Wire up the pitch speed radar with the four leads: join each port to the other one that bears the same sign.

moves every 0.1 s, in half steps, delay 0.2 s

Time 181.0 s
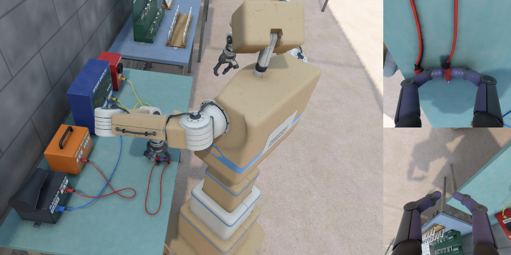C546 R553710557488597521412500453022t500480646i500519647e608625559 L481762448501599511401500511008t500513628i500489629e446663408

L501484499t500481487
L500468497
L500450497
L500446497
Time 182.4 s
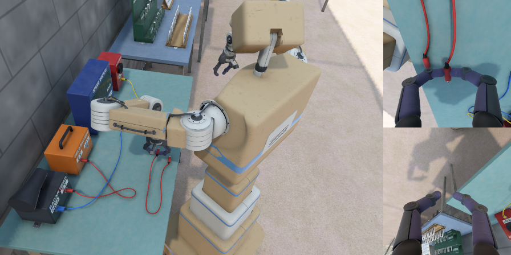C546 R553710557488597521412500453022t500480646i500519647e608625559 L480750447502599511401500511006t500512628i500489629e445655407

hold
hold
L490480499500486500500e499482499
L474464498500470500500e497468492
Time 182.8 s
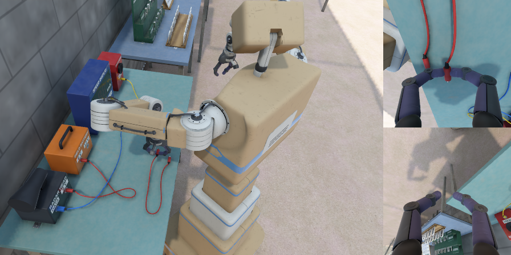C546 R553710557488597521412500453022t500480646i500519647e608625559 L480750447502599511401500511006t500512628i500489629e445655407

L453454501500456500500
L435454500499446501500
L421464501499442501500
L414482503500440500500
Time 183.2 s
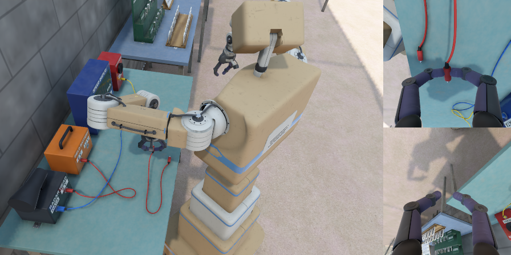C546 R553710557488597521412500453022t500480646i500519647e608625559 L471742448498599511402500483006t500512628i500489629e443648403

L411498503500440500500
L409508502500440500500
L412514501499440501500
L414516503499440501500
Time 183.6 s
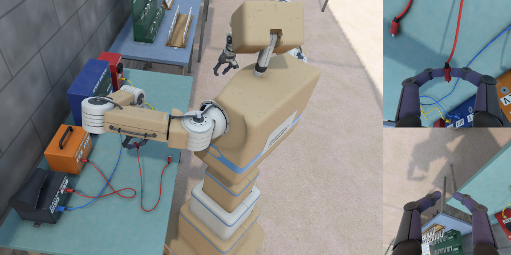C546 R553710557488597521412500453022t500480646i500519647e608625559 L455741448495599509415500447006t500512628i500489629e442647398

L412518504499438501500e502510518
L411518506501440501500e504510520
L413518507501442501500
L414520506501444501500
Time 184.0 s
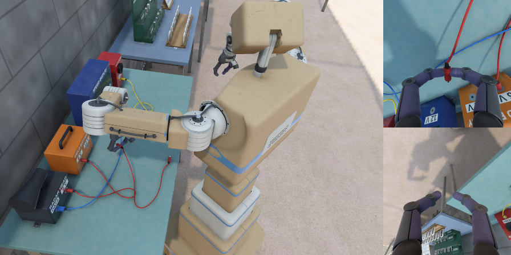C546 R553710557488597521412500453022t500480646i500519647e608626559 L436745449492600505446500416006t500512628i500489629e442649398

L424522504500452503500
L434516505500464503500
L452510505500476503500
L468508503501488501500
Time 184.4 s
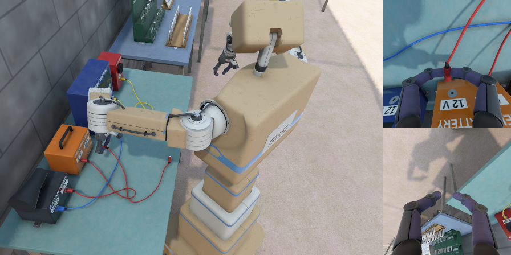C546 R553710557488597521412500453022t500480646i500519647e608625559 L419749451490600502480500402006t500512628i500489629e443653404

hold
L497498497
L503496497499500501500
hold
